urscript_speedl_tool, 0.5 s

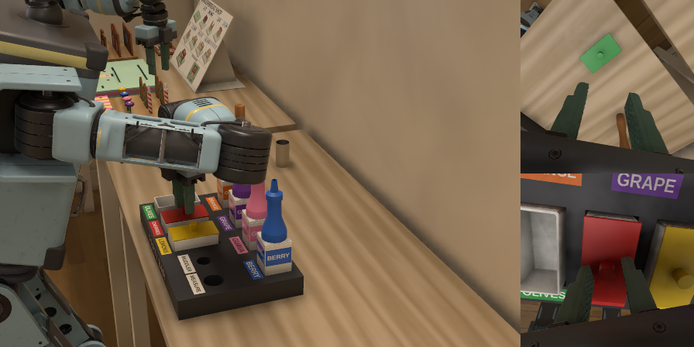R -173 738 1385, 0 100 -1, 63 -1 -78, 31. L -277 558 1837, 0 100 0, 59 -1 81, 40. Base. Camera 829, 0 43 90, 100 1 0

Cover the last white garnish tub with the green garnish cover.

speedl(in_tool([-0.028, 0.117, -0.170, 0.00, 0.01, 0.00]), a=5) # right
rq_move(184) # right
speedl(in_tool([-0.023, -0.010, 0.258, 0.00, 0.02, -0.50]), a=5) # left
rq_move(163) # left
set_base([0.000, 0.000, 0.000])
